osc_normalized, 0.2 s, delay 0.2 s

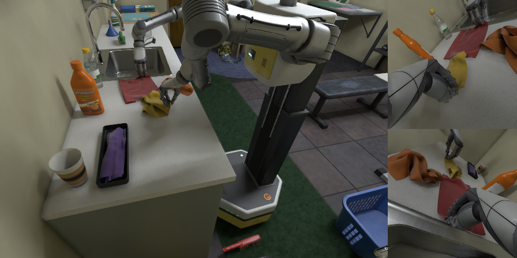R 597 -440 945, 0 2 -100, 20 98 2, 0, tips 18 47 133, 25 60 135, 6 58 135, -11 54 132. L 506 -69 965, 1 -1 -100, -86 50 -1, 0, tips 18 -47 133, 25 -61 135, 6 -60 135, -12 -56 131. Base. Camera 641 734 1505, -23 -72 -66, -96 28 3

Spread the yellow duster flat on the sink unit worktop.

[0.000, 0.000, 0.000, 0.000, 0.000, 0.000, 1.00, 0.000, 0.000, 0.000, 0.000, 0.000, 0.000, 0.000, 0.000, 0.000, 0.000, 0.000, 0.000, 0.001, 0.083, 0.000, 0.004, 0.002, -0.177, 1.00, 0.000, 0.000, 0.000, 0.000, 0.000, 0.000, 0.000, 0.000, 0.000, 0.000, 0.000, 0.000, 0.000, 0.000, 0.000]
